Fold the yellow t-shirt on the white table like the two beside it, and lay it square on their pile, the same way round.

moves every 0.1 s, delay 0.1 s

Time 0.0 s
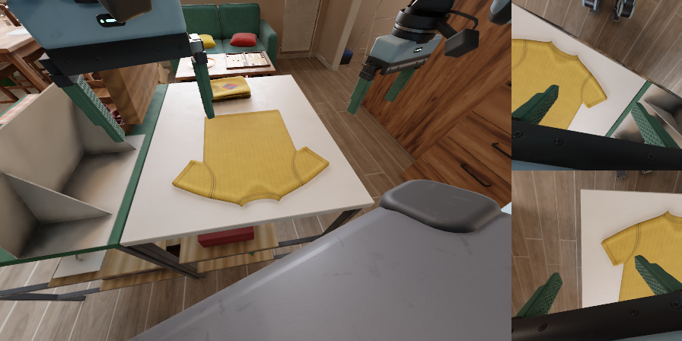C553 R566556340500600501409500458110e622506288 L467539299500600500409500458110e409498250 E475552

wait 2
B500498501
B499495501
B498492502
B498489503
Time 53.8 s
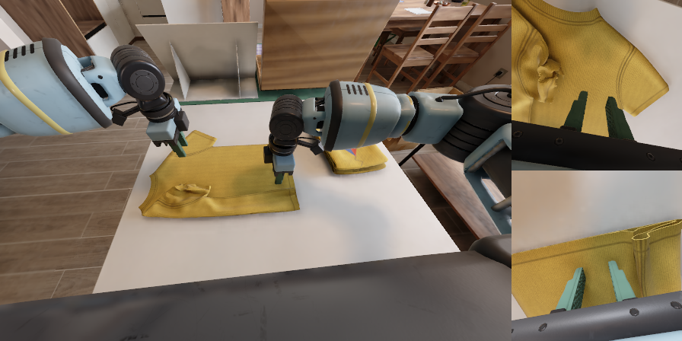C555 R515611323500600500508500400036e588545302 L445593332500600507492493599029e388536277 E494554

L499507494493500500500
L498515489486500500500
L499519485483500499500
L500519482482500499500
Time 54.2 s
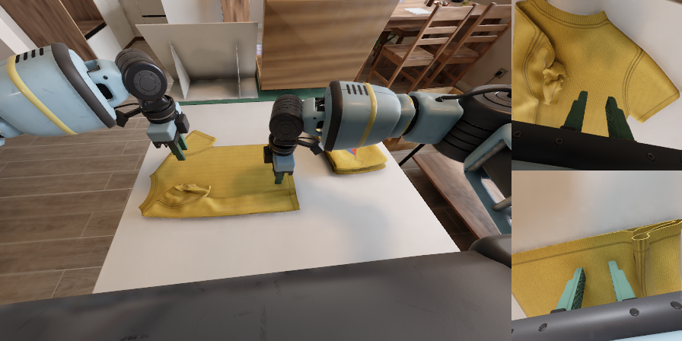C555 R515611323500600500508500400036e588545302 L445596330500600497492503600029e390538279 E494554

L499518482482500499500
L500518484482500499500
L500517485484500499500
L500514486487500499500
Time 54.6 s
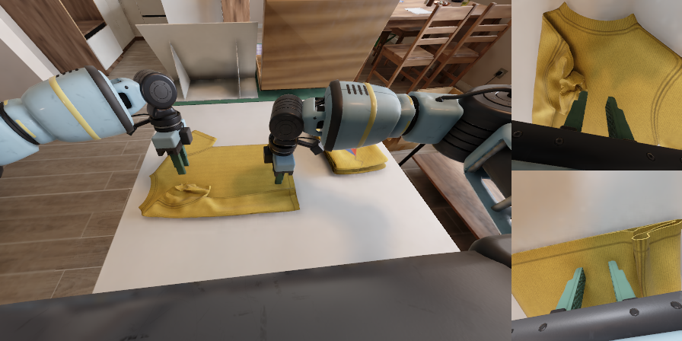C555 R515611323500600500508500400036e588545302 L445604322502595470492530595029e394544281 E494554

L500509488492500499500
L501506491
L501503493e496498498
L500502495500499500494
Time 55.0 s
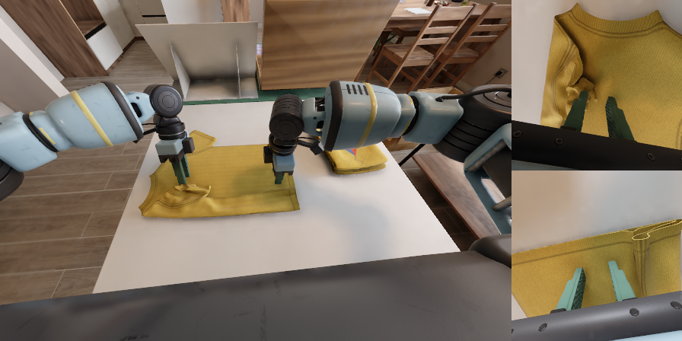C555 R515611323500600500508500400036e588545302 L445608317503590458493543590029e395548282 E494554

L500502497
L500502499500500500493
L500502499
L500502499500500500494
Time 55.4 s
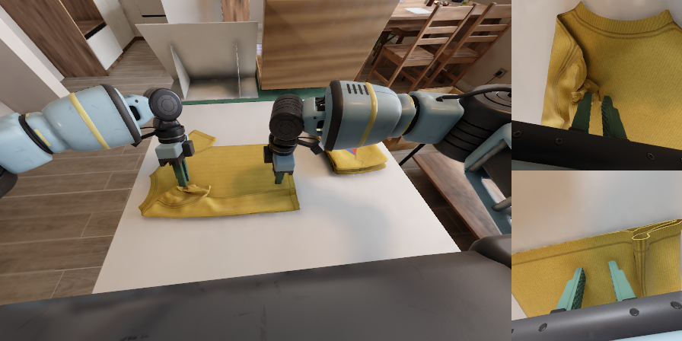C555 R515611323500600500508500400036e588545302 L445609315503590458492543590016e394547281 E494554

L500502498
L500501498500500500495
L500501499500500500495
L500502499
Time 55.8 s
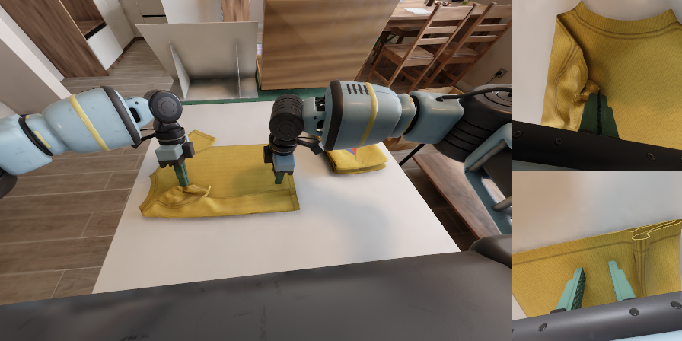C555 R515611323500600500508500400036e588545302 L445610314503590458492543590000e393548281 E494554

hold
hold
hold
L500498503
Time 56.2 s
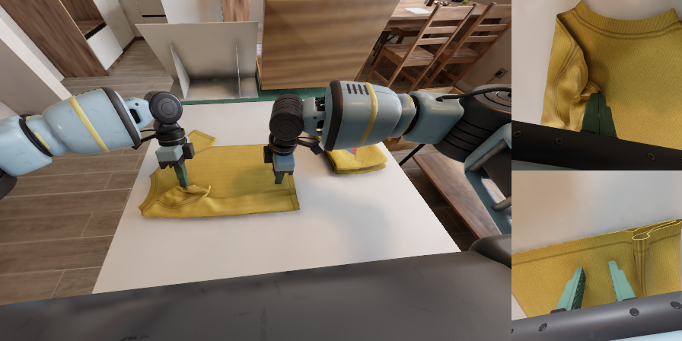C555 R515611323500600500508500400036e588545302 L445611314503590458492543590000e393548281 E494554

L500497506501501500500
L501497508
L500498510
L499499511
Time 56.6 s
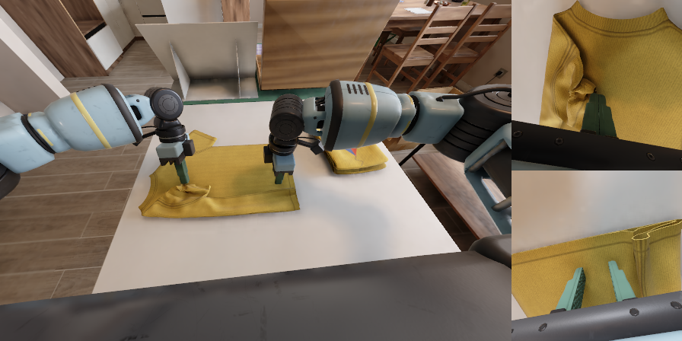C555 R515611323500600500508500400036e588545302 L445609317503591458493542591000e394548281 E494554

L499499509
L500500505
hold
hold
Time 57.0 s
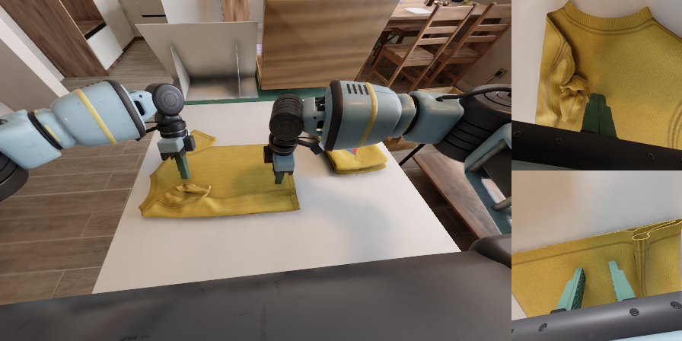C555 R515611323500600500508500400036e588545302 L445609320503591458493542591000e397548283 E494554

hold
L500493499506499500514
L501487499513499501530
L501484496517500501500
L501486492517500501518e477484485
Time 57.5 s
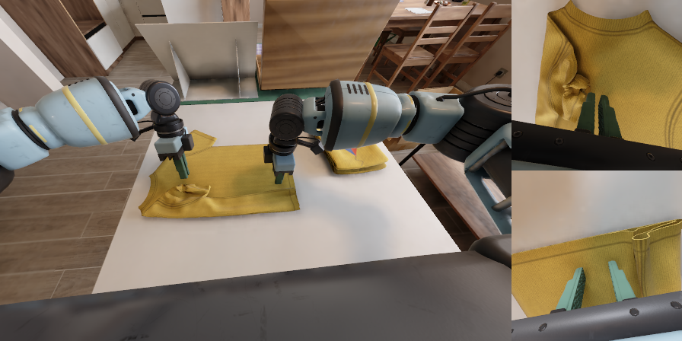C555 R515611323500600500508500400036e588545302 L445606319503594467492533594015e393545281 E494554

L501491490517500501500
L502497489515500501500
L502504491511500501500
L502510494508500501500
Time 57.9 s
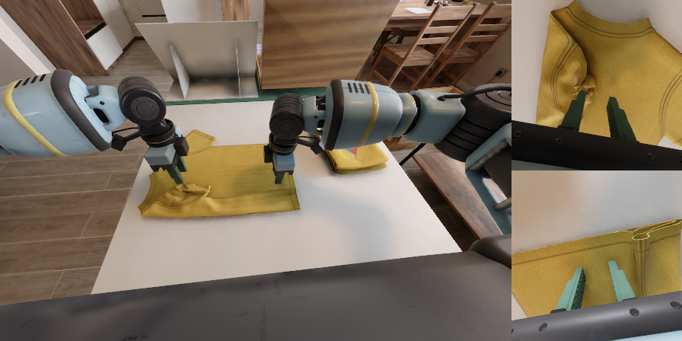C555 R515610323500600500508500400036e588545302 L446602315501600493492508599033e384540274 E494554

L501514497
L500515500
L500514501
L500511501
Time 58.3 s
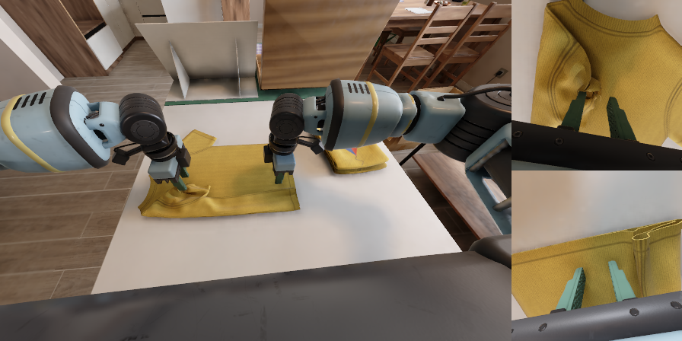C555 R515611323500600500508500400036e588545301 L446607314500600500491500600033e382542273 E494554

L500507501
L500503500500500500493
L500501501
L500500502500500500488
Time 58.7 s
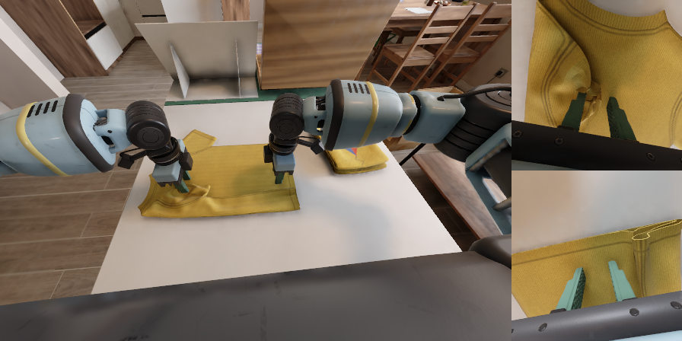C555 R515611323500600500508500400036e588545301 L446610314500600500492500600033e383544273 E494554

L500500502
L500500502500500500490
L500501503500500500490
L500501503500500500497
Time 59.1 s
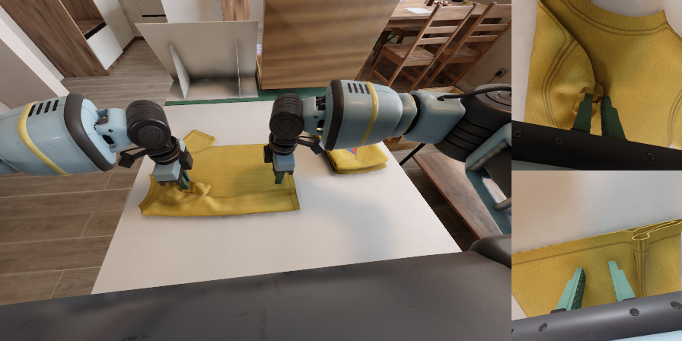C555 R515611323500600500508500400036e588545302 L446610315500600500491500600011e383544273 E494554

L500500503
hold
L500501502
L500501503
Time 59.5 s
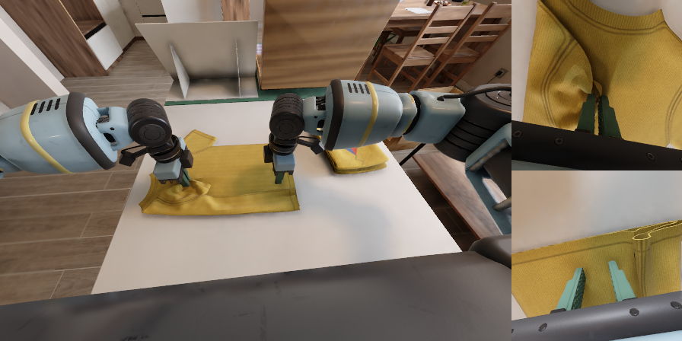C555 R515611323500600500508500400036e588545302 L446610316500600500491500600007e383544274 E494554

hold
hold
hold
hold
L499499502495500499500
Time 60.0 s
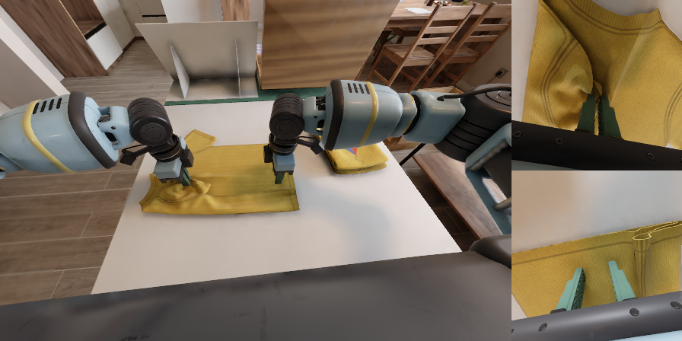C555 R515611323500600500508500400036e588545302 L446610316500600500491500600007e384544274 E494554

L498497503489500499500
L499496506486500499495e513497510
L500496508485500499500
L500496509484500499500
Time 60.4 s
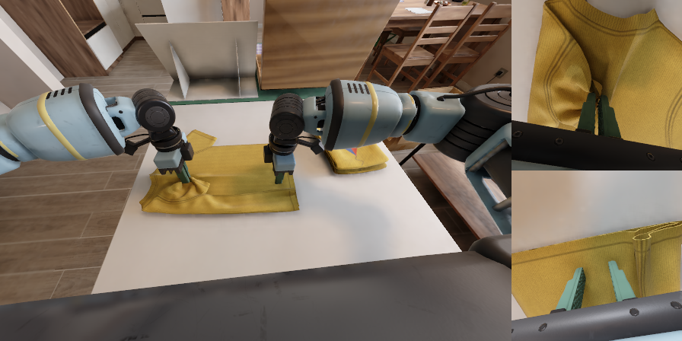C555 R515611323500600500508500400036e588545302 L446609318501599486491514599006e387544277 E494554

L500498508485500498500
L500499505491500499500
hold
hold
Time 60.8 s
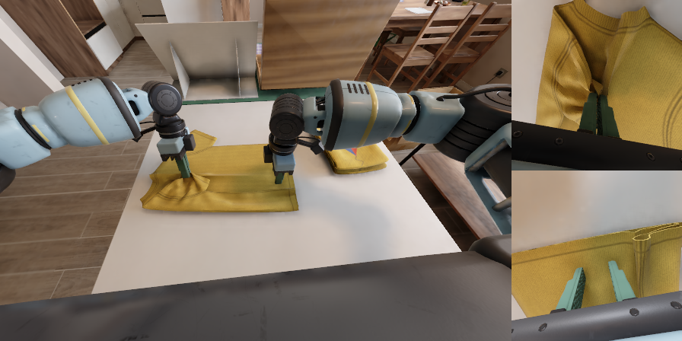C555 R515611323500600500508500400036e588545301 L446608321503594466492534594004e395545281 E494554

hold
L499500501500500500510
R500501500499499500500 L500499501500500500520
L500498502
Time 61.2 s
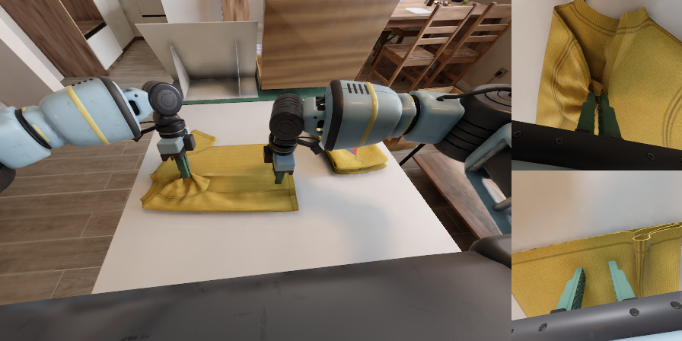C555 R515611323500600500508500400036e588545302 L445608321503594466492534594014e395545282 E494554

R500501500500500500500 L500497503500500500511
R500497500 L500493505502500500500
R500492501500500500497 L500489507504500500500
R500486504 L499484511508500501500
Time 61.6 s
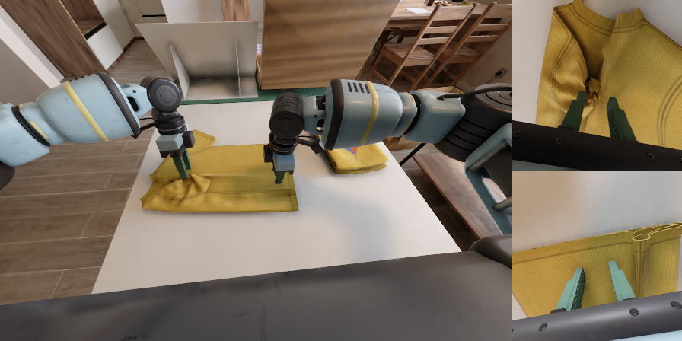C555 R515610323500600500509500400035e588545301 L446606323503595468492532594032e395545282 E494554

R501483508 L499481515512500501500
R502482514 L499481522514500501500e498484499
R503484521 L499483529514500501503
R503488526 L499487535513500501500
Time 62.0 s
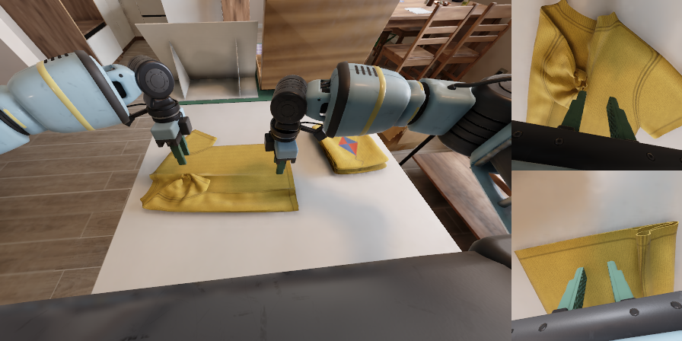C555 R516602327500600500509500400033e588542302 L445598331502599486492514599033e394539281 E494554

R504492528 L499492538512500501500
R504496529e492496502 L498497539508500501500
R504499529 L498501539
R505500528 L499506538
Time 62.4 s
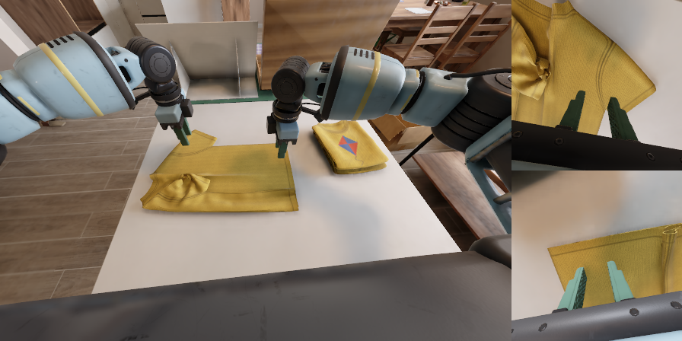C555 R517600340500600499509499400033e585540303 L444595348500600500492500600035e399537284 E494554

R505501526 L499510537
R503501523 L499511532
R503502519 L499511526
R502502511 L500507515
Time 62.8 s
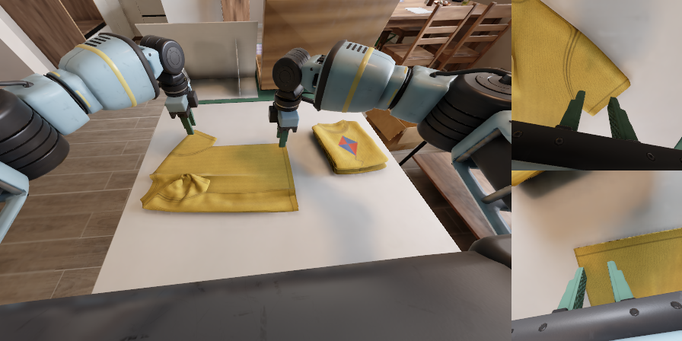C555 R519600351500600499509499400033e580541304 L443598362500600499492501600035e415540290 E494554

hold
hold
hold
R500502500 L501503501500504500500
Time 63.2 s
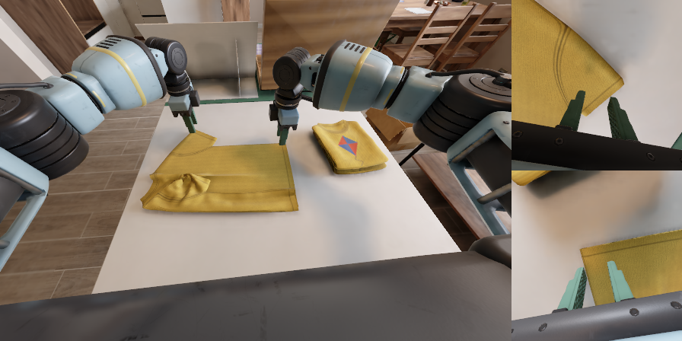C555 R519600352500600500509500400033e579542304 L443600365500600500492500600035e421542292 E494554

R500505501 L501506501500507500497
R500507501 L502507501500510500500
R500507501 L502508501500512500500
R501508501 L503509501500513499500
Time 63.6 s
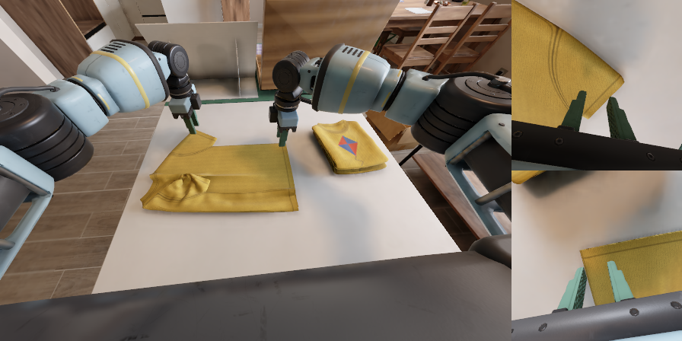C555 R519603353500600500509500400033e579543304 L444602365500600500504500600032e422543292 E494554

R501509501501500500497 L503510501500514499500
R501509501 L503511501501515500500
R501509500 L503510501501515500500
R501508500 L502509501500514500500
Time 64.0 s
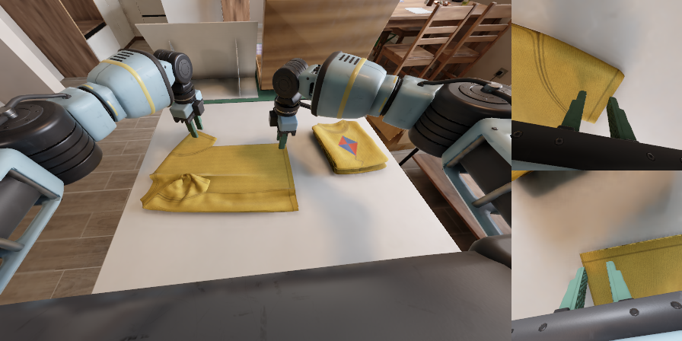C555 R520607353500600500509500400030e579545304 L445607366500600500526499597032e423546292 E494554

R500507501e498500501 L503509501500512500500
R500506501 L502508501500510500500e505500501
R500505501 L501506501500508500500
L501502501500505500500
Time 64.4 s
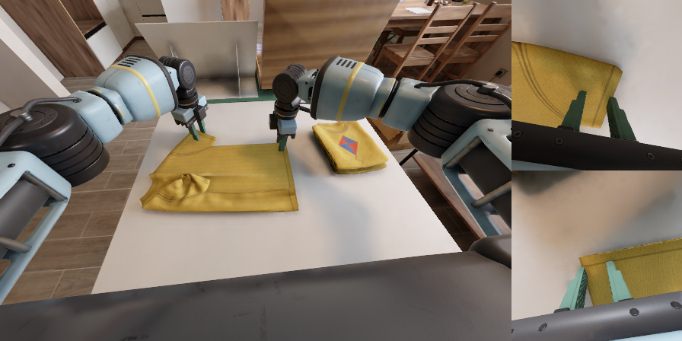C555 R520609353500600500509500400030e579545304 L446610366500600500542500591032e426547292 E494554

L501502499500502500500
hold
hold
hold
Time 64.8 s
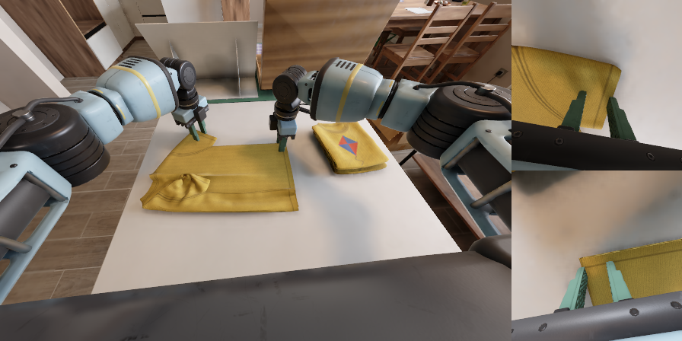C555 R520610353500600500509500400030e579545304 L446610366501600500545500589032e426547292 E494554

R500501500 L501501500
R500502499 L501502500
R500503499 L500503500
R501503500 L500503500
R501503500 L500503500
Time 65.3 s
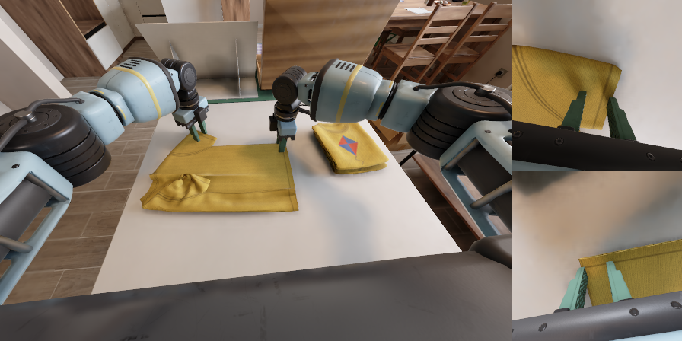C555 R520611353500600500509500400030e579546304 L446611366501600500545500589032e426547292 E494554

R500503500 L500503500500499501497
L500503500
R501504500 L500504500
hold
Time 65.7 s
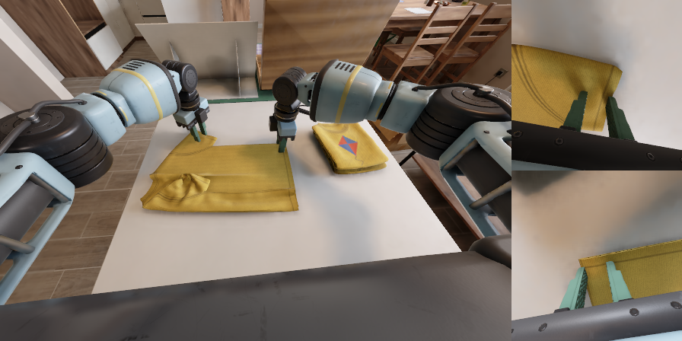C555 R520611353500600500508500400030e578546304 L447612366500600500544500590029e426548292 E494554

L500503500
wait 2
R500503500500500499493 L500503500500501500494
R501503499
R501503499500500500495 L499503501499500500495
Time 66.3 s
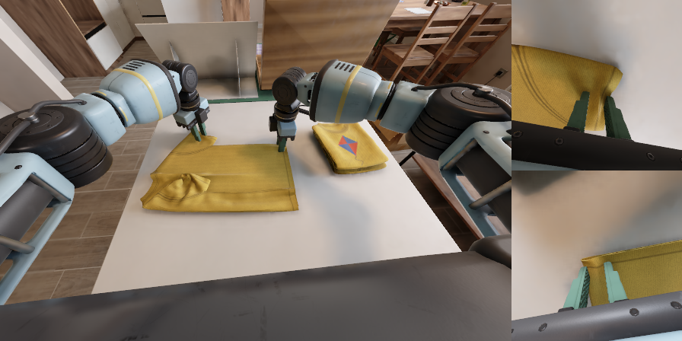C555 R520611353500600500508500400023e578546304 L447612366500600501545499589024e426548293 E494554

hold
R500504499500500500495 L499503500500500500495
R500503498
R500503498500500500496 L498504501500500500495
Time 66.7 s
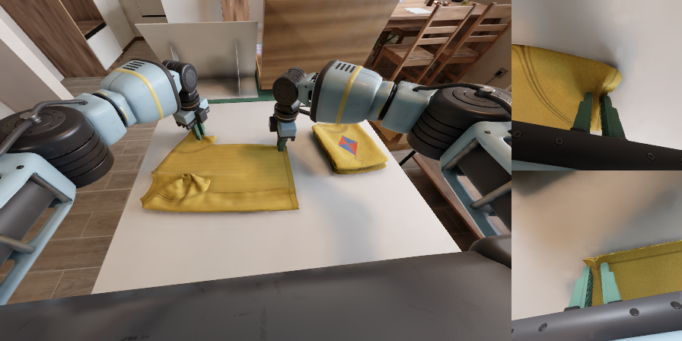C555 R520611353500600500508500400014e579546304 L446612366500600500545500589014e427548293 E494554

hold
R501504499500500500497 L498503500499499500497
hold
R501503498 L498503501500500500500
